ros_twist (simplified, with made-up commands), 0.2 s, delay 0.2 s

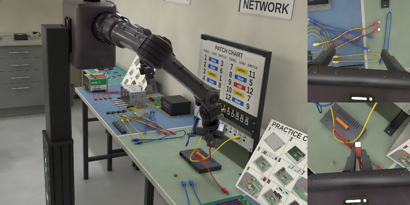R 445 -416 173, 36 36 -86, 70 -71 -1, 13. L 445 197 258, 25 -5 -97, -18 -98 0, 110. Base. Camera -387 -1567 805, 41 85 -31, 91 -42 4

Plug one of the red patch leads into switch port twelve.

right_twist: {linear: {x: 0.085, y: 0.024, z: 0.016}, angular: {x: 0.04, y: -0.02, z: -0.75}}
right_gripper: {position: 0.000}
left_twist: {linear: {x: 0.000, y: 0.000, z: 0.000}, angular: {x: 0.00, y: 0.00, z: 0.00}}
left_gripper: {position: 0.110}
cmd_vel: {linear: {x: 0.000, y: 0.000}, angular: {z: 0.00}}
